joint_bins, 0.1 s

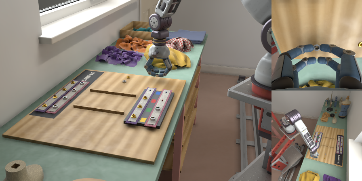R joints 92 46 106 0 28 -30, 259 -545 39, 0 0 -100, 47 -88 0, 13, tips 19 -14 131, 18 15 131, -18 9 129, -18 -9 129. Torso joints 417. Base. Camera 1322 362 581, -65 -64 -41, -71 71 0

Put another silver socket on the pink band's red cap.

123 124 137 128 123 133 0 128 127 128 128 128 128 128 128 128 128 128 128 128 128 128 128
